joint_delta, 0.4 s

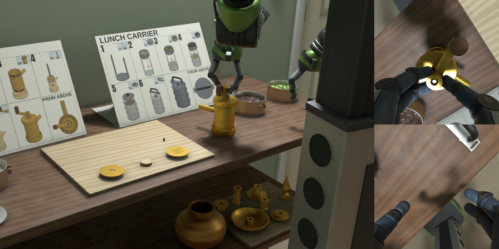R joints 27 2 88 40 -86 96, 474 -341 105, -1 0 -100, -56 -83 0, 79, tips 0 -49 146, 12 48 147, -12 48 146. L joints -39 27 62 -38 -95 -87, 529 -60 150, -7 1 -100, 55 84 -3, 10, tips 0 14 144, 12 -15 146, -12 -12 145. Torso joints 816. Base. Camera -805 758 700, 81 -42 -40, -45 -89 4

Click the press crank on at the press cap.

R500500499500500499501t500500500i500500500m500500501 L500501487500509507490t500478489i500519492m500515494 B500500500
